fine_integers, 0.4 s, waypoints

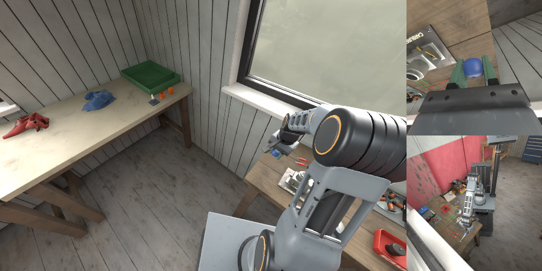R 473 -64 899, 1 -1 -100, 64 77 0, 32. Base. Head 12 49. Camera 16 183 1476, 64 14 -75, 21 -98 0
47317,-6383,89853,10727,29400,-46,3191,0,0,0,2085,8553

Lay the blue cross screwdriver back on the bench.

45262,-4710,83823,10751,29446,-14,2893,4,0,2,2082,8553
